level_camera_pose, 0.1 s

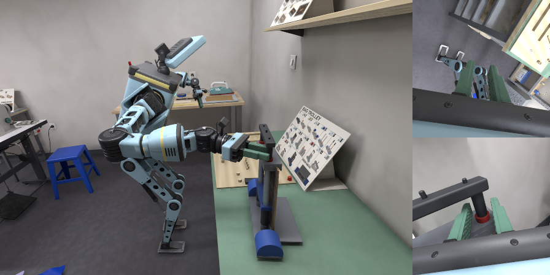R 158 307 552, 87 5 -50, -50 0 -87, 31. L -72 469 1704, 21 81 -54, 30 -58 -75, 23. Base. Camera 1403, -3 40 91, 100 7 0
R539577388587505450450500413031 L482617676521581446530442425023 B500500500

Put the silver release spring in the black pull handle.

R537577390
